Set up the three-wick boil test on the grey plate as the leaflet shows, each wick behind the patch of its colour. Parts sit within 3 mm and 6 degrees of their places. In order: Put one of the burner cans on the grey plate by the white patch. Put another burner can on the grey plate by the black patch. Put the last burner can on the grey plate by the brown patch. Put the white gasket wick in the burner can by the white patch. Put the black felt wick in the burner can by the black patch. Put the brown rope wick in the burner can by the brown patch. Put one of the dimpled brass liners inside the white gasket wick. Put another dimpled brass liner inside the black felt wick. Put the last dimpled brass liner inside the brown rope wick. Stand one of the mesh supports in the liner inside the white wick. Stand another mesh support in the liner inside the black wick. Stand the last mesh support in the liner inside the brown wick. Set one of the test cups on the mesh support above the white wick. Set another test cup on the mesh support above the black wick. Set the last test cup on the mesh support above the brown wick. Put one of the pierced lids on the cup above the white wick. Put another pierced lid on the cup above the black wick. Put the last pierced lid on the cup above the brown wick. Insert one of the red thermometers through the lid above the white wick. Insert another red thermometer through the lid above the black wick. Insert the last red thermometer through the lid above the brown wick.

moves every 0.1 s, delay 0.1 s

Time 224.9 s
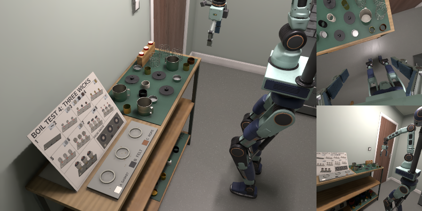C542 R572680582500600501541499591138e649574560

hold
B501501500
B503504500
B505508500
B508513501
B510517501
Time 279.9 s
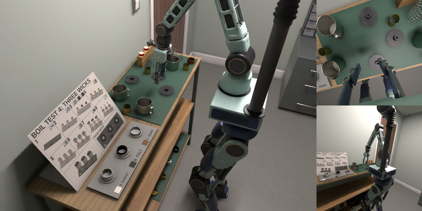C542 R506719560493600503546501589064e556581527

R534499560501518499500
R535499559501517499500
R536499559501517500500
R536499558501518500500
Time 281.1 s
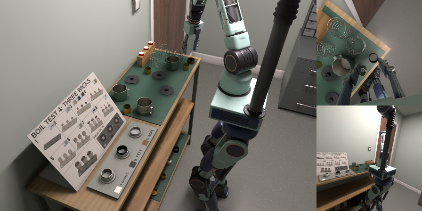C542 R551724628496600506587501549064e563596561

R500513501
hold
hold
hold
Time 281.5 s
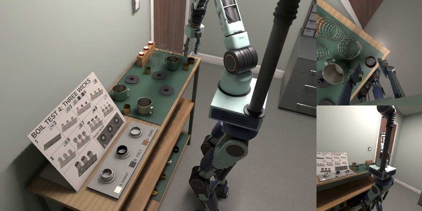C542 R551728630496600507587500549064e562597563

hold
R503504498
R505508496
R504514497
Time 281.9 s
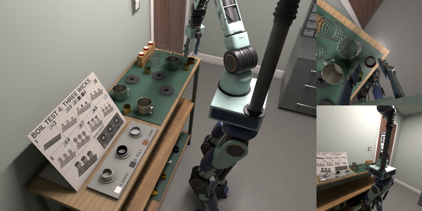C542 R552730629496600507587500549064e562597563

R502518499
R501517500
R500511500
R499505500
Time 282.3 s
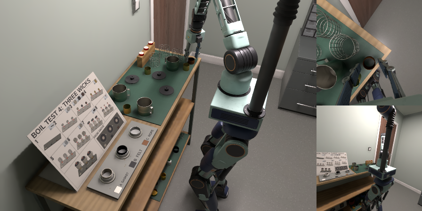C542 R553737628496600507587500549064e562600567

R500502500500500500474
hold
hold
hold
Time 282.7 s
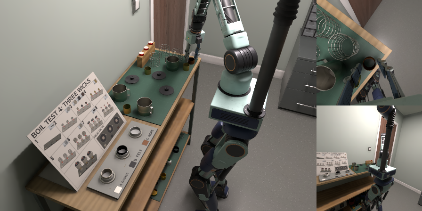C542 R553737628496600507587500549045e562601567

hold
hold
R500499500
R500492500500500500492
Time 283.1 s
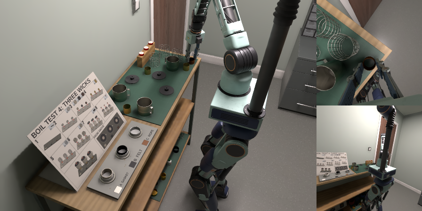C542 R553737628496600507587500549044e562601567

R500482500
R499469500
R498461498
R491464488500499500500
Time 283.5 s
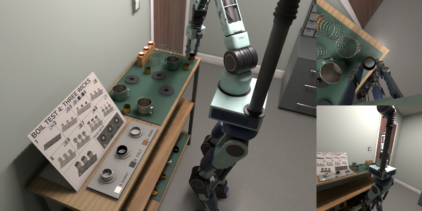C542 R552725628496600507587500549044e563595560

R481473476500498500500
R469484463499495499500
R462491454499492499500
R460497448499488500500
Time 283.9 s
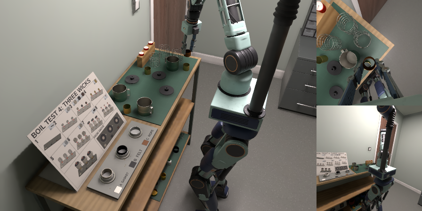C542 R541717614496600507584500555044e561587547

R460499446499486500500
R462500446500484500500
R463500446500483500500
R464500445499483500500
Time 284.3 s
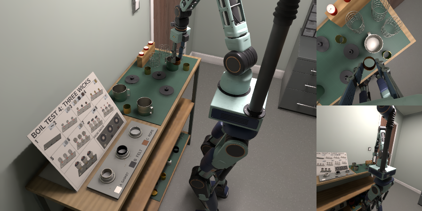C542 R524716590494600507568499573044e560582535

R465500445499482500500
R466500443499482500500
R467500443499483500500
R468500442499483501500
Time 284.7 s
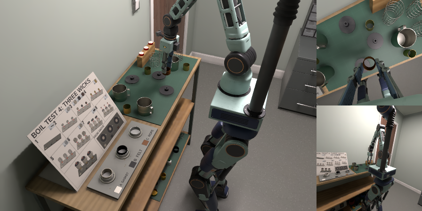C542 R509716565494600505547499588044e558580526

R469500441499482501500
R471500441499482500500
R472500440499483500500
R472500439499483500500
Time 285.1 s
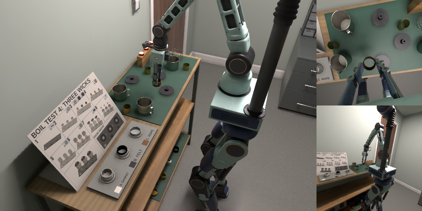C542 R494716536493600502519499598044e555580519

R474500439499482500500
R475500438499482501500
R477500439499483501500
R478500438499484500500
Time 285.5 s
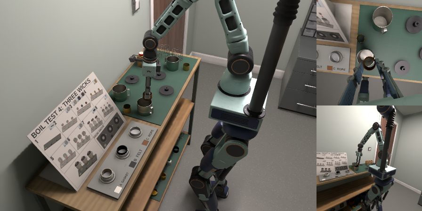C542 R484716513492600500495500600044e549582512

R479501438499485500500
R480503439499488500500
R483506442500491501500
R487514453500495501500
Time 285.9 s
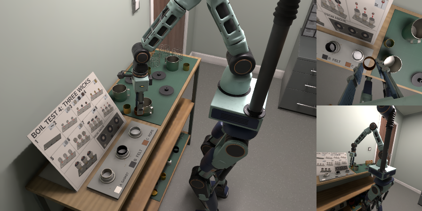C542 R475719484493600499476499597044e541586504

R491520468499498501500
R495520484
R498516495
R500508500
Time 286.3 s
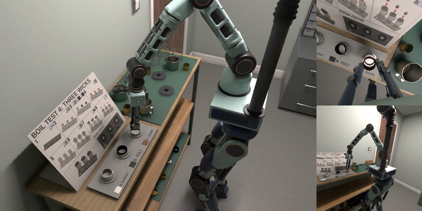C542 R473726477492600498475500597044e534591499

R500502501500500500500
hold
hold
R500501500
R500503500
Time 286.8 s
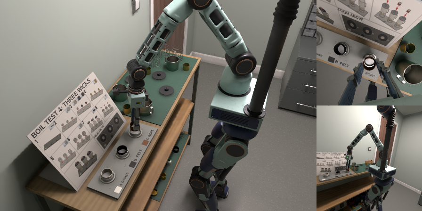C542 R473726477492600498475500597044e533591499

R499504501
R499505501
R500505501
R500505500
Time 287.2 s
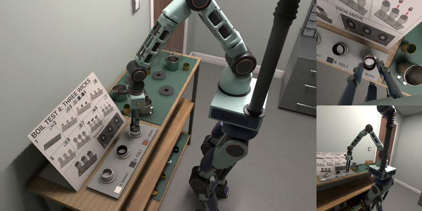C542 R473729478492600498475500597044e532592499

R500505500
R500506500
R500506500
R500506500
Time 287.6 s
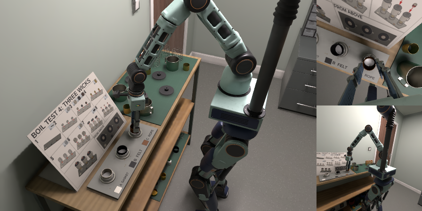C542 R473731478492600498475500597044e531593499

R500505500
R500505500
R500505500
R500505500
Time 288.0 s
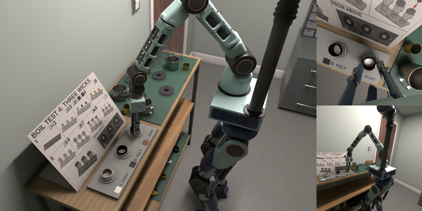C542 R473733478492600498475500597044e529595498

R500505500
R500503500
hold
R500500500
hold
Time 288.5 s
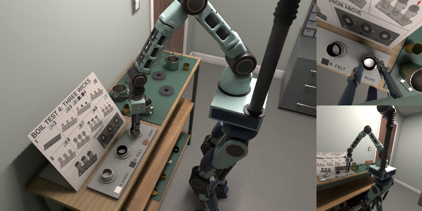C542 R473734478492600498475500597044e529595498

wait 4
R500500500500500500512
hold
hold
hold
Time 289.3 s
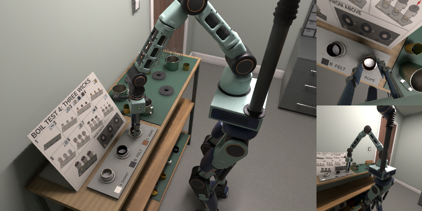C542 R473734478492600498475500597056e529595498

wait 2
R500496500
R500489500
R501480504
R502473512
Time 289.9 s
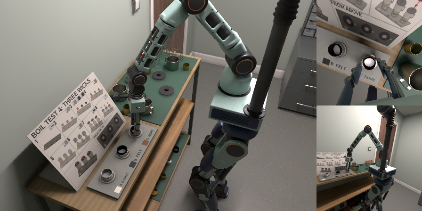C542 R473730478492600498475500597056e531593499

R502473526500503500500
R504479544500506500500
R505487558500510499500
R506493564500515499500
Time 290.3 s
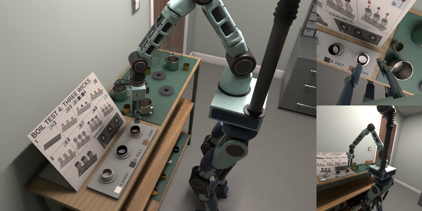C542 R475721492492600499481500598056e539587508

R506496566500517499500
R507497565500518499500
R507497566500518499500
R506497566501518499500
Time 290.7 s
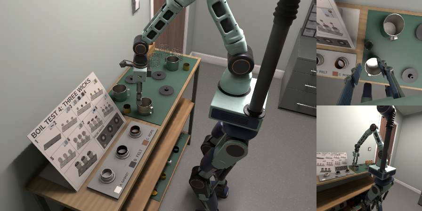C542 R478719524493600500510501599056e543585517

R506497566501518499500
R506497565500518499500
R507497567500519499500
R506498566501518500500
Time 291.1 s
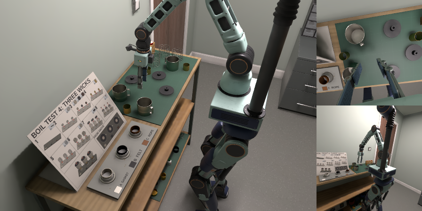C542 R480718549494600501534501594056e543587527

R506498566501518500500
R506497564500518500500
R506498565500516500500
R506502562501513500500
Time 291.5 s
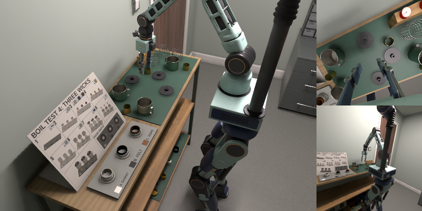C542 R483716578495600502558501581056e541592537

R506509555501509499500
R504517540500505500500
R502520524
R501518511501501500500
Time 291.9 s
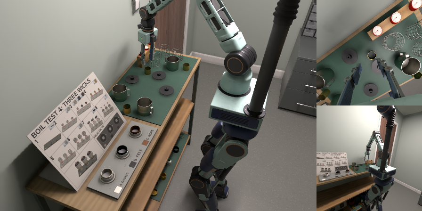C542 R485721599496600502567501574056e537600548

R499513502
hold
hold
hold
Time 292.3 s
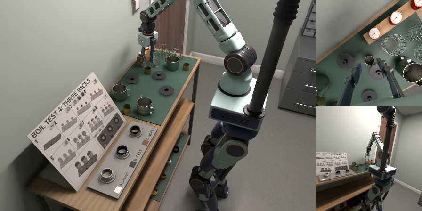C542 R485726600497600503568500574056e536602549

R500500500
R500501500
R500508501
R499517502
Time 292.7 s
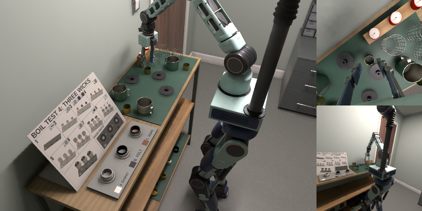C542 R485727600497600503568500574056e535602549

R499520502
R500518501
R500511500
R500504500500500501475
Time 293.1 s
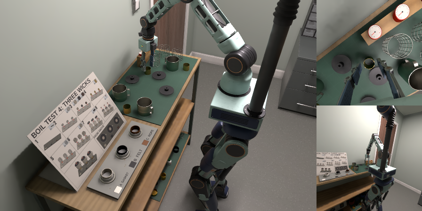C542 R485735601497600503568500574056e533606552

hold
R500500500
hold
hold
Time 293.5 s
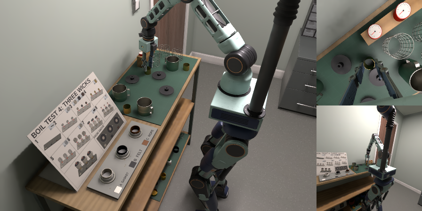C542 R485735601496600503568501574038e533606552

hold
R500500500500500500493
R500493500
R500484499
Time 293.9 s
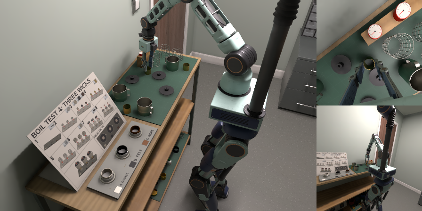C542 R485734601496600503568501574037e534606552

R500471499500500500504
R499463497500500499500
R496466484500499499500
R493474468500498499500
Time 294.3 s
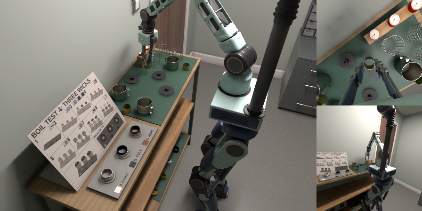C542 R484720598496600503567500574037e538598546

R490484452500496500500
R488490440500493500500
R488495436500490499500
R487498435500487499500
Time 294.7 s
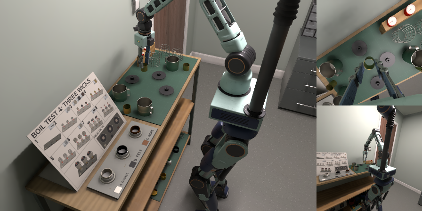C542 R480715574496600504559500580037e540591533

R486499435499485500500
R487499435499484500500
R487499435499484500500
R487499435499484500500
